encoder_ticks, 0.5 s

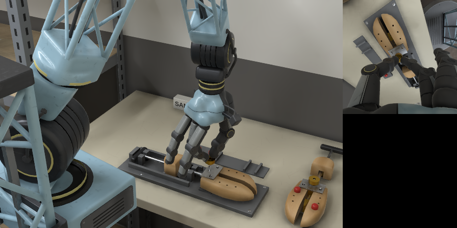R joints 63 22 53 140 -35 31 -140, 451 -106 111, 1 0 -100, -93 36 0, 3, tips 0 -15 176, 30 95 177, 0 11 178, -30 95 176. Torso joints 470. Camera -390 -672 795, 67 55 -49, 63 -78 -1
2761,2296,2649,3641,1653,2398,452,3,0,-15,176,30,95,177,0,11,178,-30,95,176,470

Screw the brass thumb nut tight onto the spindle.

2738,2308,2635,3632,1639,2410,465,0,0,1,169,30,96,176,0,-12,167,-30,95,176,470
